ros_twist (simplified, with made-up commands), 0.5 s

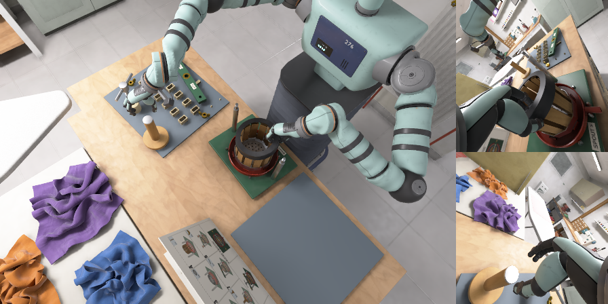R 689 -241 206, 0 0 -100, 84 -54 0, 50, tips 13 8 105, 20 70 106, 5 71 105. L 402 88 150, 7 2 -100, -65 76 -3, 7, tips 13 -28 104, 19 -48 101, 3 -47 99. Base. Camera 800 266 952, -28 -28 -92, -77 64 4

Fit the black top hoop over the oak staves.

right_twist: {linear: {x: 0.000, y: 0.000, z: 0.000}, angular: {x: 0.00, y: 0.00, z: 0.00}}
right_gripper: {position: 0.050}
right_thumb: {thumb_x: 0.000, thumb_y: 0.000, thumb_z: 0.000}
right_index: {index_x: 0.000, index_y: 0.000, index_z: 0.000}
right_middle: {middle_x: 0.000, middle_y: 0.000, middle_z: 0.000}
left_twist: {linear: {x: 0.000, y: 0.000, z: 0.000}, angular: {x: 0.00, y: 0.00, z: 0.00}}
left_gripper: {position: 0.008}
left_thumb: {thumb_x: -0.003, thumb_y: -0.014, thumb_z: -0.003}
left_index: {index_x: 0.002, index_y: -0.015, index_z: 0.009}
left_middle: {middle_x: 0.004, middle_y: -0.012, middle_z: 0.012}
cmd_vel: {linear: {x: 0.000, y: 0.000}, angular: {z: 0.000}}
